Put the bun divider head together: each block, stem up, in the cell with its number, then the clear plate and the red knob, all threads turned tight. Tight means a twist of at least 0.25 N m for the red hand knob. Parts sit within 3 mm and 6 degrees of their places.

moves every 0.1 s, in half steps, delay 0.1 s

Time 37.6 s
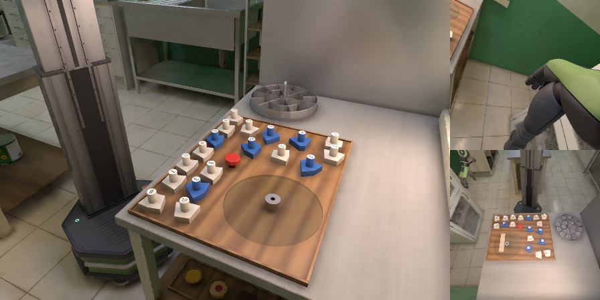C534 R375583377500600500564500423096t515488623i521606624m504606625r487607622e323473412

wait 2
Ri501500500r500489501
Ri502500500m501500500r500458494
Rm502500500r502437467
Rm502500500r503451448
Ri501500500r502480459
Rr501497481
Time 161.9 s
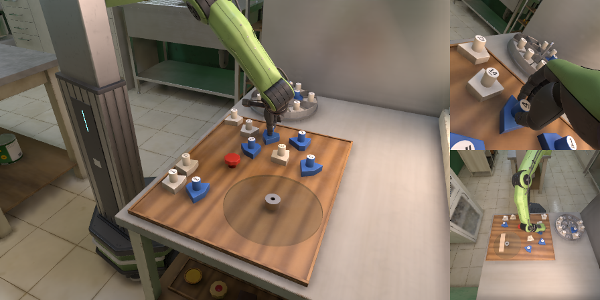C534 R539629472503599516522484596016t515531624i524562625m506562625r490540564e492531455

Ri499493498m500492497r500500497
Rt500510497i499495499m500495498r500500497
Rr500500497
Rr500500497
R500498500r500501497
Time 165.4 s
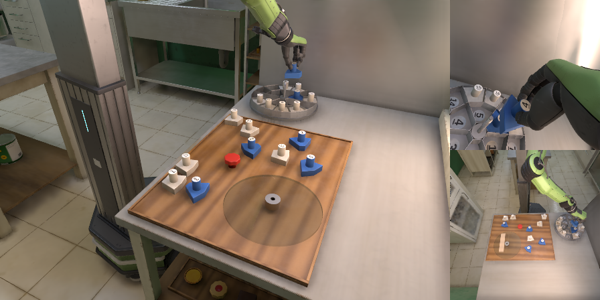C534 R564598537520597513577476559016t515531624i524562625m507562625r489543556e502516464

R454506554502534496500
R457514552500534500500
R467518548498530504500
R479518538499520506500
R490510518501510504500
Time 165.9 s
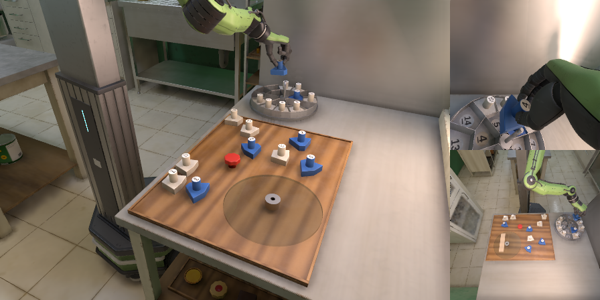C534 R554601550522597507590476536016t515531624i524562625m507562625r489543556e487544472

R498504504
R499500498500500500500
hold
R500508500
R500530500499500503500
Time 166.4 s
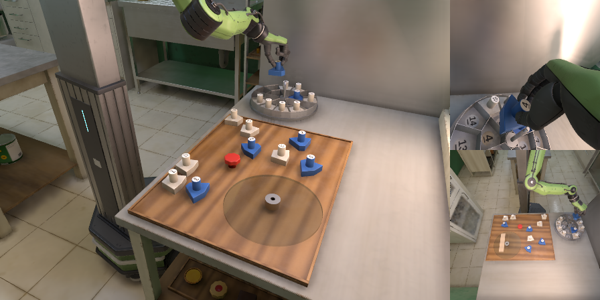C534 R554602550522597507591477535016t515531624i524562625m507562625r489543556e486546474

R500550500498500504500
R502564499497500507500
R502564499
R500554500498500504500
R500536500499500503500
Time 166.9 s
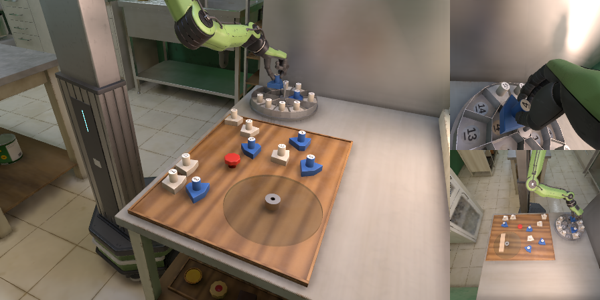C534 R554618550517598505592482536016t515531624i524562625m507562625r489543556e480555481

R500516500
hold
hold
hold
R500504500
R500510500498500501500
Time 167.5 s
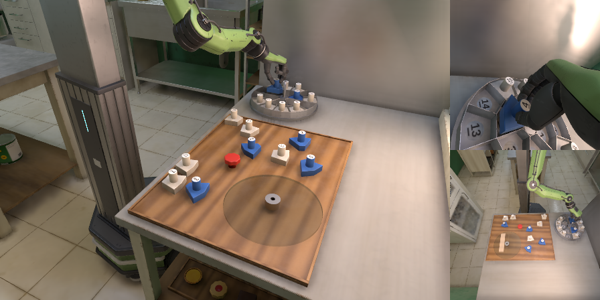C534 R554620550516599505592483536016t515531624i524562625m507562625r489543556e480556482

R500514500
R501514502
R500520500
R500524500499500503500
R500526500
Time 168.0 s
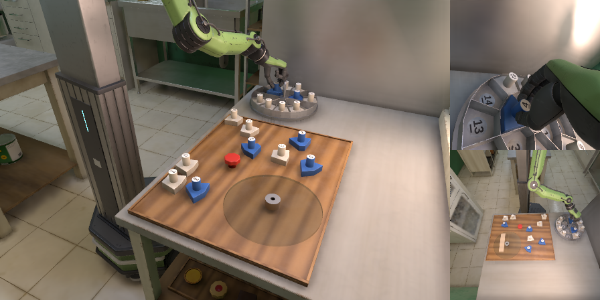C534 R554625550515599505592484536016t515531624i524562625m507562625r489543556e478558485

R501520502
R500512500
hold
hold
Rt502511497i499494498m500494497
Rt501504499i500498499m500498499
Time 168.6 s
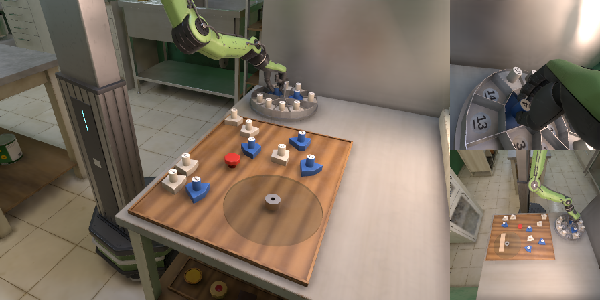C534 R554628550514599505592485536018t515530624i524563625m507563626r489543556e478559487

Rt500499500i500501500m500501500
Rt500498500i500502500m500502500
Rt500497500i500503500m500503500
Rt500496500i500504500m500504500
Rm500504500
Rr500498505
R498494501r501497506
R500468500501500497500r501498507
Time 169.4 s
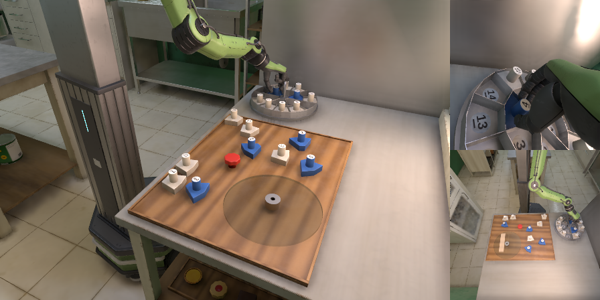C534 R554628550514599504592485536027t515526624i524568625m507568625r489542559e478559486

R499440498501498494500r500499505
R493432493502488489500r500500504
R484442487504476488500
R477464484508468490500
R476484482510464493500
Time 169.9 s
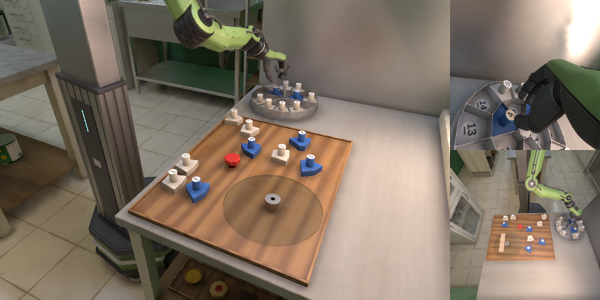C534 R552614548521597509586477546028t515526624i524568625m507568626r490540566e482548472

R476496478512464497500
R474502472512464500500
R474506464513464501500
R476508456512464504500
R479508447512466504500
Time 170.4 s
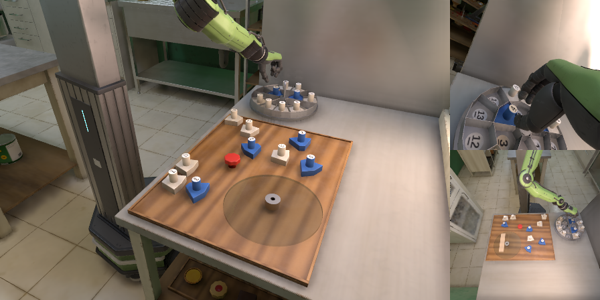C534 R546614541517595526566469569028t515526624i524568625m507568626r490540566e486534462

R483506434511466505500
R488504419508466502500
R492504407504468499500
R496504400501474497500
R499502396496482498500
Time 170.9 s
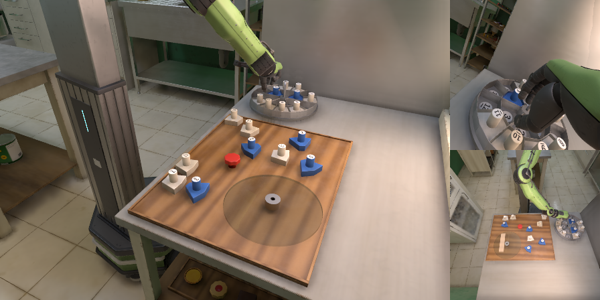C534 R542615521506593536543465583028t515526624i524568625m507568626r490540566e489525458

R487506396489488505500
R471510404483494514500
R453508414482498524500
R445502419487500528500
R455498424493500522500
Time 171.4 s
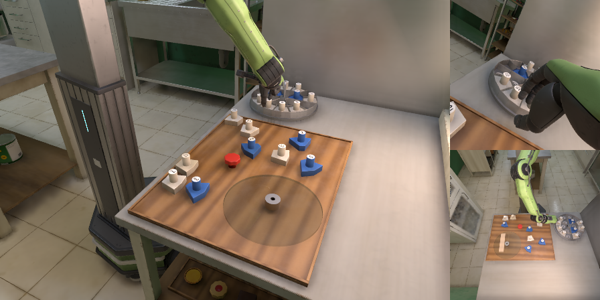C534 R534617494493596526540479589028t515526624i524568625m507568626r490540566e490517455

R472494432498500511500
R487494458
hold
R500498500
hold
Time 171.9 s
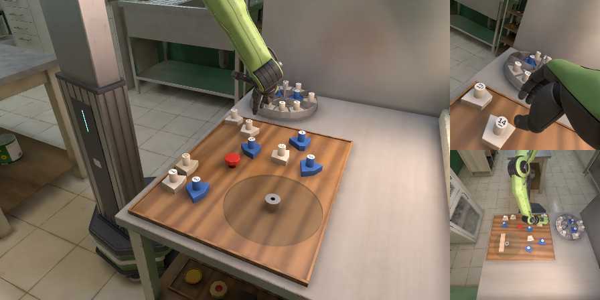C534 R529616483485596524541484590028t515526624i524568625m507568626r490540566e489516454

hold
B500500494
R498500501 B500500482
B500500468
R498500497 B500500456
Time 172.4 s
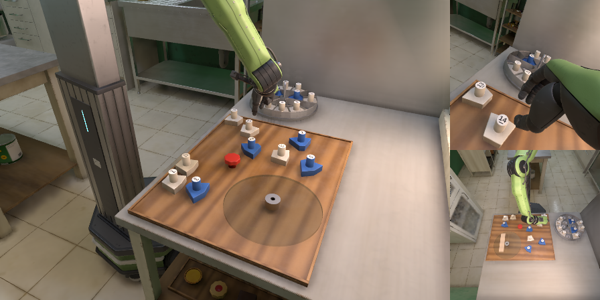C534 R527616479486596524544484588028t515526624i524568625m507568626r490540566e485516450

B500500446
B500500438
B500500431
B500500425
R497498499 B500500423
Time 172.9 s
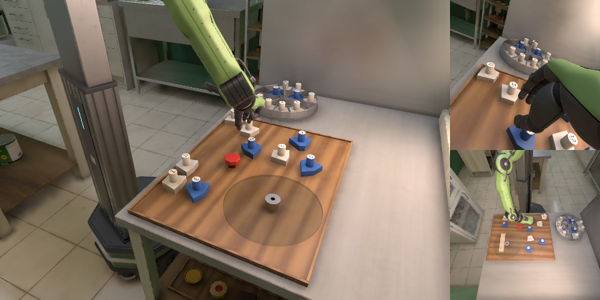C534 R511617452492596527562484576028t515526624i524568625m507568626r490540566e463516433

B500500423
B500500424
B500500427
B500500433
R501500502 B500500442
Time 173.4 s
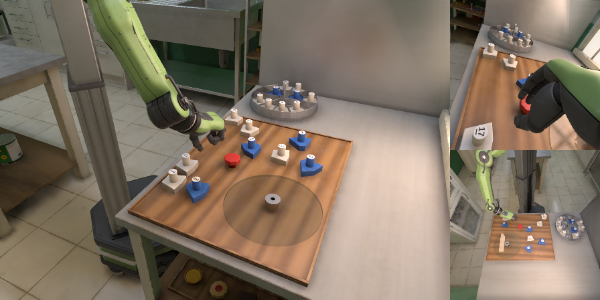C534 R483616425500596528581484556028t515526624i524568625m507568626r490540566e432516420

B500500452
B500500463
R502498503 B500500475
B500500488
R504498502
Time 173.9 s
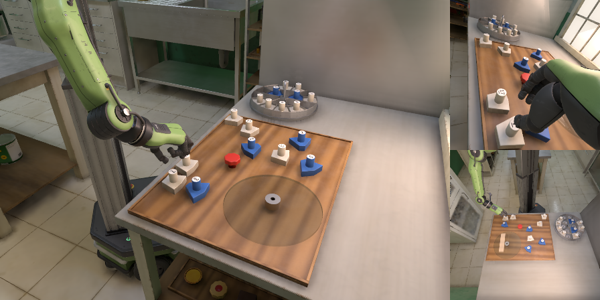C534 R467616415504596528588484544028t515526624i524568625m507568626r490540566e418516417

hold
hold
hold
hold
R498516501491502497500t500496500i500503500m500503500
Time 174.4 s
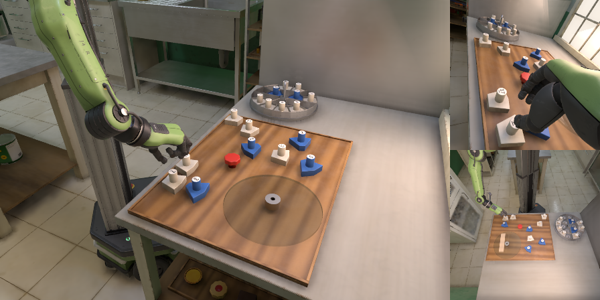C534 R467616415504596528588484544028t515526624i524568625m507568626r490540566e418516417

R497534499483502492500
R496544501476504489500
R496546501477504491500
R498540501483506492500
R498532501488508493500
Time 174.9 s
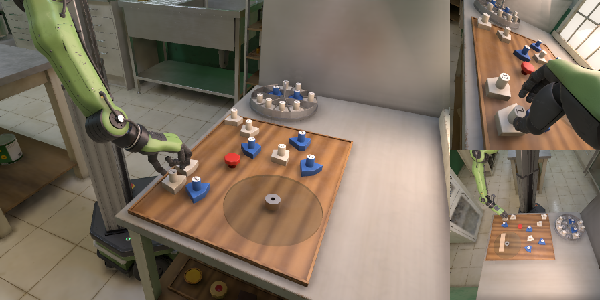C534 R467627414512599511589485543034t515522624i524571625m507571626r490540566e412523421

R500518500
R500506500497502499500
hold
hold
Rt500504500i500496500m500495499
Rt500511500i500490500
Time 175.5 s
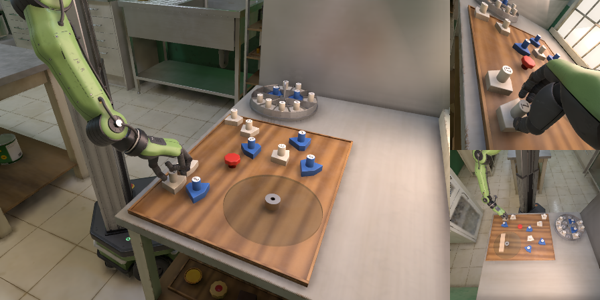C534 R467629414514599507590484542034t515522624i524571625m507571626r490540566e411525422

Ri500495500m500495500
Rt500503500i500495500m500496500
Rt501498500i499499500m500496500
Rt501500500m499500500
Rt501508498i499498499m499498499r500500499
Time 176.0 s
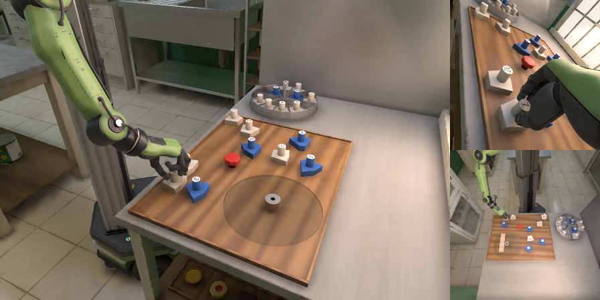C534 R467629414514599508590484542020t515529624i524563626m507564625r490540566e411525422

Rt501513497i499494498m500496498r500500497
R500496500501500502500t501508498i500495499m500497499
R503480498509500506500t501508498i499494498m500496499r500500497
R504460495518500510500t501509497r500500497
R505446489528500513500t501511497i499493498m500495498
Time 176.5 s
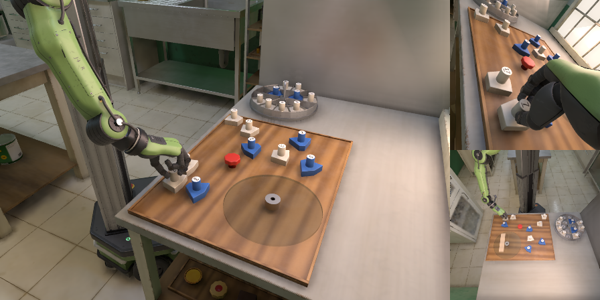C534 R467626414511599512590485541017t515531624i524563625m506563625r490540562e414521420

R511438491532500512500r500500497
R535440503529498505500t501513496i499492498m500495498
R564446518522496497500t502515496m500494498r500501497
R585462535513498494500t502516495i499492497
R593476547504500492500i499491497r500501498
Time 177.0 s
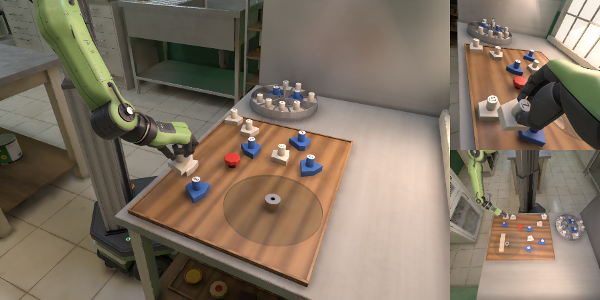C534 R477612416506593535590480539016t515532624i524562625m507563625r490541558e423516417

R594488556499504491500m499493497r500501499
R588494562497506488500r500501499
R584498569496510486500
R580500574495514484500
R574502580493516483500
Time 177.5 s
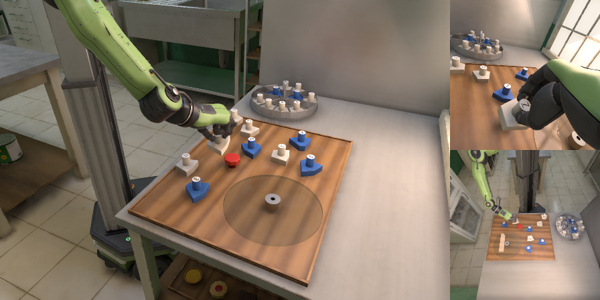C534 R501609432517593533590472534016t515532624i524562625m506562624r490542556e427519418

R569502584492520481500
R567502588492522481500
R565502589491524482500
R567502588491524482500
R570500588490524485500
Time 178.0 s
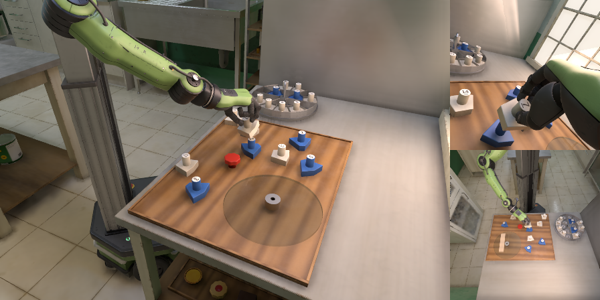C534 R520609454537590521589459519016t515532624i525562625m506562624r490542556e421539429

R570500588491522489500
R571498587491520494500
R575498585492518498500
R576498584492514503500
R576498584493510507500t503516495i498491497m500494498r500501500
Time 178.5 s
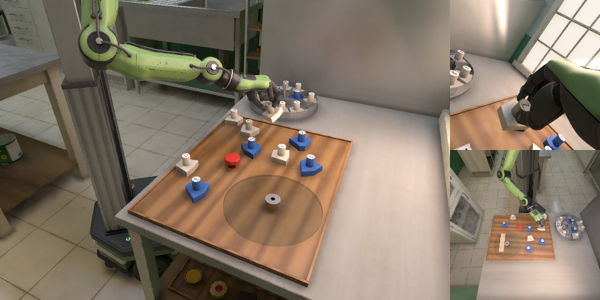C534 R540609477546589505589454505015t515532624i525562625m506562624r490542556e429563457

R575498582495506511500
R575496582496504512500
R576496579497500514500
R577496581498498516500
R577498581498496518500
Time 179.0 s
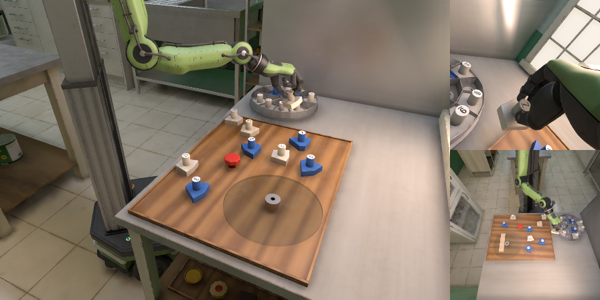C534 R560609498535593500593465504016t515532624i524562625m506562624r490543556e451569483

R575500582499494520500
R573504582500492522500
R560510573500492519500
R545514557500492514500
R524510532500496507500
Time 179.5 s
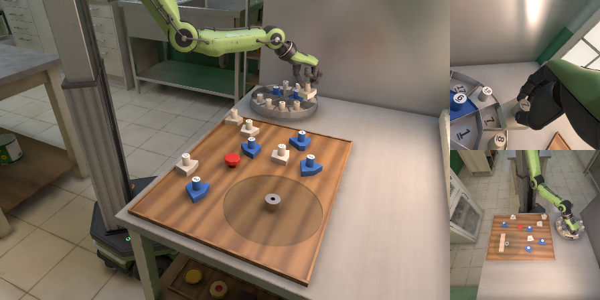C534 R578611519518598501598482511016t515532624i524562625m506562624r490543556e476559501

hold
hold
hold
hold
hold
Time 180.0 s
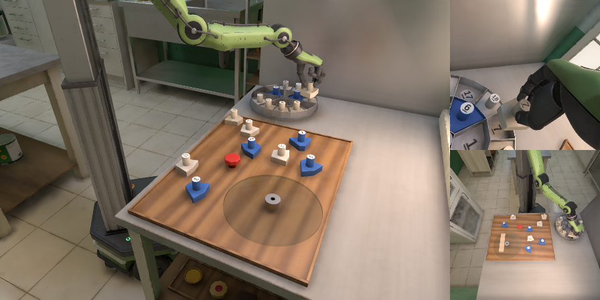C534 R580612521516599502598484512016t515532624i524562625m506562624r490543556e477558502

R500516500502504503500
R497532499504506507500
R497536499504504507500
R500530500502502503500
R500516500
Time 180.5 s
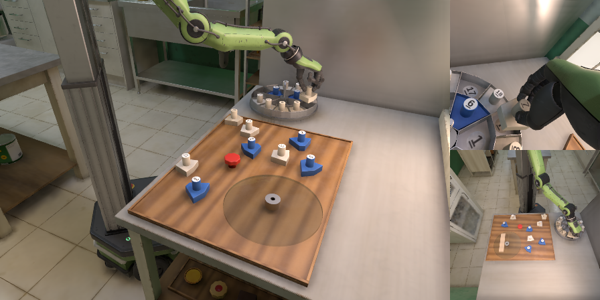C534 R579618521512599504599488509016t515532624i524562625m506562624r490543556e480556503

hold
hold
R500500500
hold
hold
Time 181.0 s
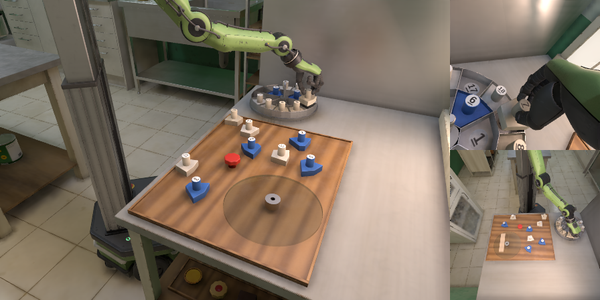C534 R579619521512599504599488508016t515532624i524562625m506562624r490543556e480556503

R500504500499498498500t504516495
R500508500497498499500
R500512500
R500516500
R498522501500500500500
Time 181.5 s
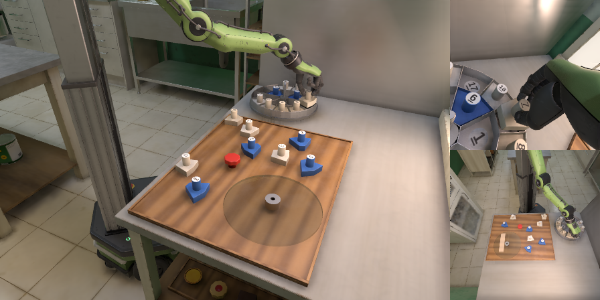C534 R580621521512599503599488510016t516532624i524562625m506562624r490543556e481555503

R500526500
R500524500
R500522500
hold
hold
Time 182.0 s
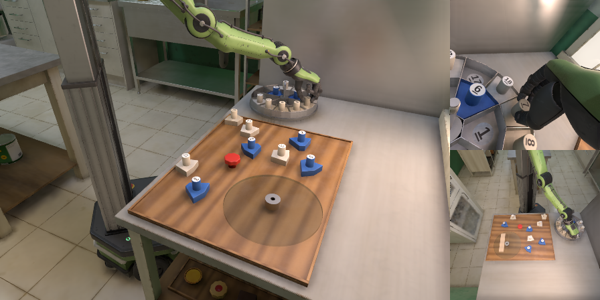C534 R579628521512599503599488510016t516532624i524562625m506562624r490543556e484553504

R500500500
hold
hold
Rt501512497i498493498m500496499
Rt500504499i499498500m500499500
Rt500499500i500501500m500501500
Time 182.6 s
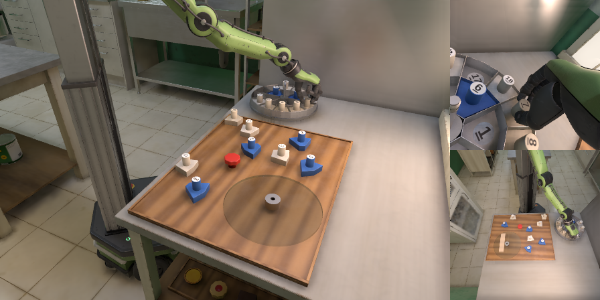C534 R580628521512599503599487510018t515531624i524563626m506563625r490543556e484552504

Rt500498500i500502500m500502500
Rt500497500i500503500m500503500
Rt500497500i500503500m500503500
Rr500499501
Rt500498500i500502500m500502500r500498505
Rr500499505
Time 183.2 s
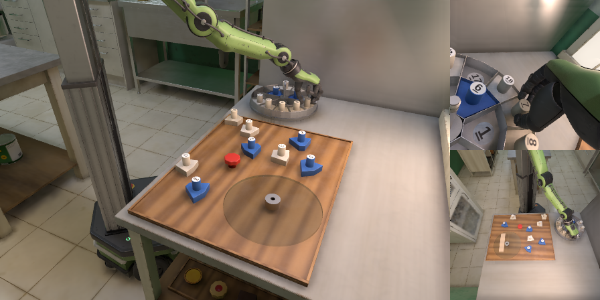C534 R580628521512599503599487510025t515527624i524567625m506567625r490542558e484552504

Rr500499505
R500496500t500499500m500501500r500499505
R500478500r500499504
R496460498r500499503
R483450482500504500500
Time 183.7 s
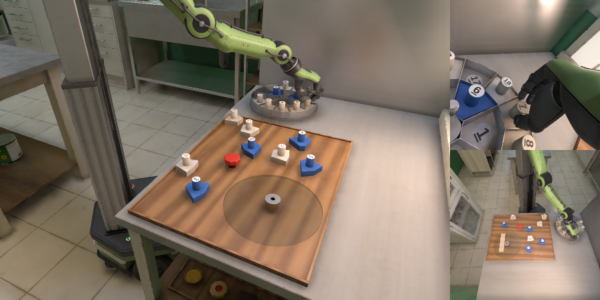C534 R579623521512599503599487510028t515526624i524568625m506568625r490540565e481555503

R467452464500508500500
R445468445501512502500
R427484433501514502500
R418498429501516502500
R415504432501516502500
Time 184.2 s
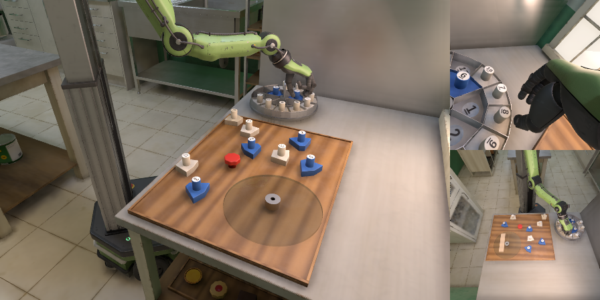C534 R564616507512599502599488498028t515526624i524568625m506568625r490540566e462567491

R415506432499514503500
R415506432499514503500
R415504432499514503500
R416500433499514503500
R414498434499514503500
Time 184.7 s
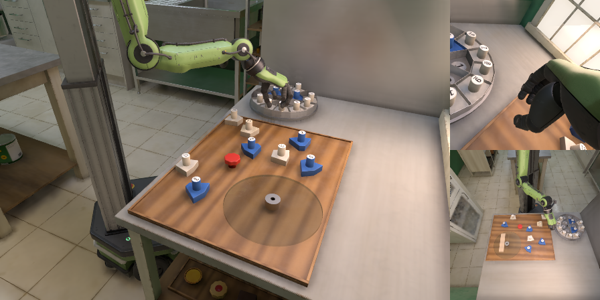C534 R541617488510599500598490485028t515526624i524568625m506568625r490540566e440570474

R412498436499514503500
R412498436499514506500
R412496436499514506500
R412496436499514506500
R413498437499512506500
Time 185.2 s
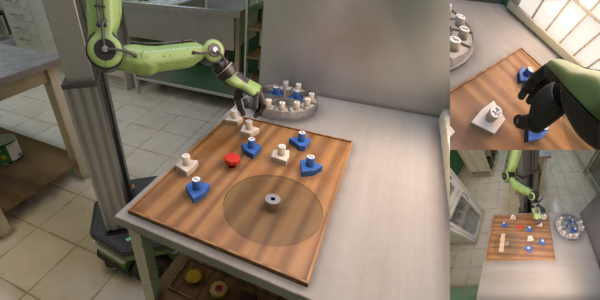C534 R517616471506600499596494472028t515526624i524568625m506568625r490540566e421560452

R424496447499510506500
R438496457499510506500
R465498475
hold
hold
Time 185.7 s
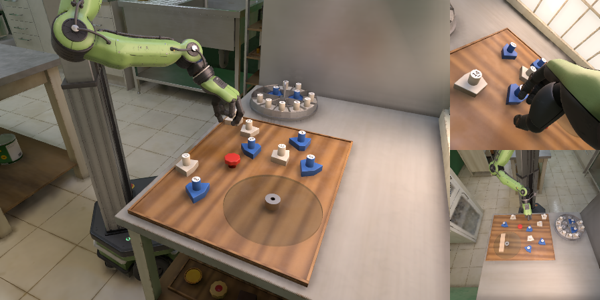C534 R503616461503600498594497466028t515526624i524568625m506568625r490540566e414549439

hold
B500500499
B500500490
B500500474
R499500498 B500500456
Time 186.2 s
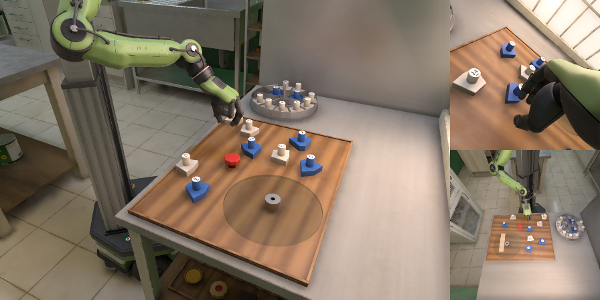C534 R501616458502600498593497463028t515526624i524568625m506568625r490540566e411549439

B500500443
R496500498 B500500435
B500500434
B500500438
B500500448
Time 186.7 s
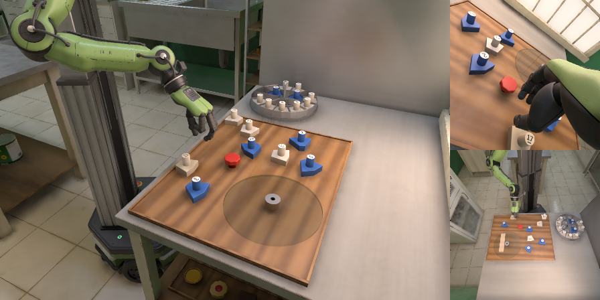C534 R481616437502600498582497443028t515526624i524568625m506568625r490540566e389549439

B500500463
B500500481
R504500502
hold
hold
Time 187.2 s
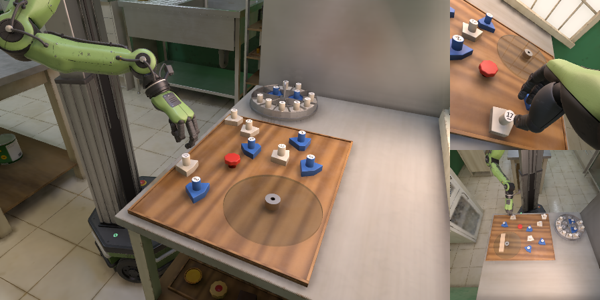C534 R474616432502600498578497437028t515526624i524568625m506568625r490540566e382549441

hold
hold
R500522500501500502500t500497500i500504500m500503500
R500544500504500502500
R500550500t500497500
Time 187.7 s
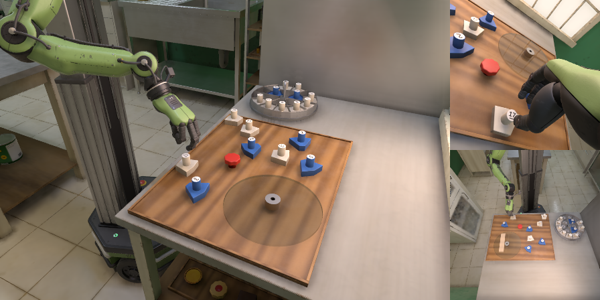C534 R474620432501600499578498437032t515524624i524571625m506570625r490540566e383552444

R500546500503500501500
R498538501503500501500
R500528500
R500516500
hold
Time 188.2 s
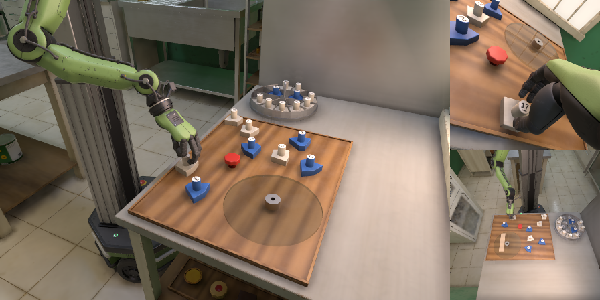C534 R474629433500600501578500438035t515522624i524572625m506571625r490540566e384556449

hold
hold
Rt500508500i500491500m500492500
Rt500503500i499498500m500499500
Rt501508499i499496499m500497499r500501499
Rt500504500i500494500m500496500r500501500
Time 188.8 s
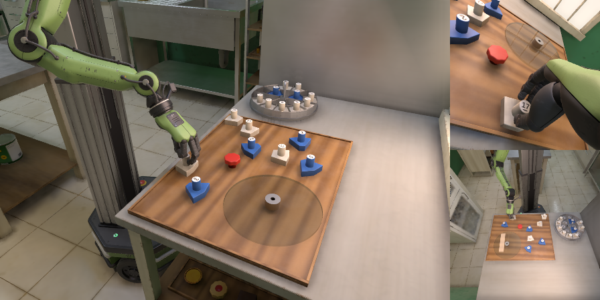C534 R474629433500600501578500438025t515527624i523567625m506568625r490540566e384556449

Ri500495500m500496500
Rt499502501i500496500m500497501r500500501
Rt500501500m501500500
Rt501508498i499496499m500497499r500500498
Rt502514495i499493498m500494497r500500497
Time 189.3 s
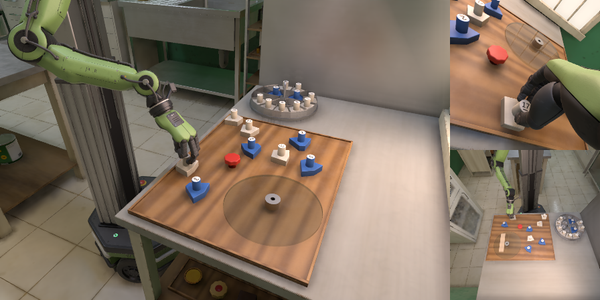C534 R474629433500600501578500438018t515530624i524562626m506564625r490541566e384556449

Rt502516494i499492497m499493497r500500497
R500482500t502516495i499490497m500492497r500500497
R500454500497500499500r500500497
R508428502494500499500r500500497
R527416504492500496500r500500497
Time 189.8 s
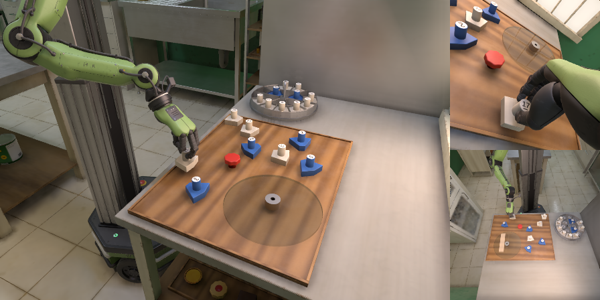C534 R474621432501600499578498438015t515532624i524561625m506563625r490541560e383552444

R553428504491500494500
R582454501492500496500r500501497
R602478498495500496500
R609494495496498498500
R609500495497496499500r500501499
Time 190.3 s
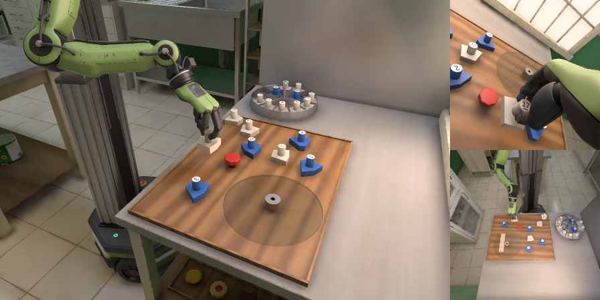C534 R496610432505600493578492438015t515532624i524561625m507563625r490542557e400561448

R609502498500496500500
R608502496501496502500
R608500494501494502500
R608498494502494503500
R608496494502494503500
